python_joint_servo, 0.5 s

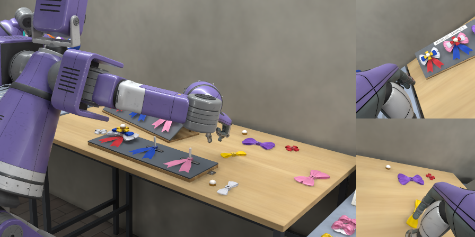R joints 98 72 -77 116 45 -67 88, 539 -305 73, 11 19 -98, 86 -51 0, 13, tips 15 27 125, 15 66 126, 6 44 74, -10 41 66. L joints 27 72 43 129 80 -99 26, 388 381 249, 0 0 -100, -100 0 0, 96, tips 15 12 123, 21 -106 124, 4 -106 125, -13 -107 122. Torso joints 368. Base. Camera -835 -1191 690, 75 58 -32, 62 -79 3
right.servo_j([1.716, 1.254, -1.343, 2.030, 0.783, -1.174, 1.529])
right.gripper.move(0.013)
right.move_thumb(0.015, 0.027, 0.125)
right.move_index(0.015, 0.066, 0.126)
right.move_middle(0.006, 0.044, 0.074)
right.move_ring(-0.010, 0.041, 0.066)
left.servo_j([0.469, 1.253, 0.754, 2.253, 1.393, -1.730, 0.454])
left.gripper.move(0.096)
left.move_thumb(0.015, 0.012, 0.123)
left.move_index(0.021, -0.106, 0.124)
left.move_middle(0.004, -0.106, 0.125)
left.move_ring(-0.013, -0.107, 0.122)
torso.move(0.368)
base.move(0.000, 0.000, 0.000)

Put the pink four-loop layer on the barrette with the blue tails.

right.servo_j([1.707, 1.215, -1.336, 1.700, 0.718, -1.253, 1.861])
right.gripper.move(0.012)
right.move_index(0.014, 0.066, 0.126)
right.move_middle(0.006, 0.043, 0.074)
left.servo_j([0.468, 1.252, 0.754, 2.254, 1.392, -1.730, 0.454])
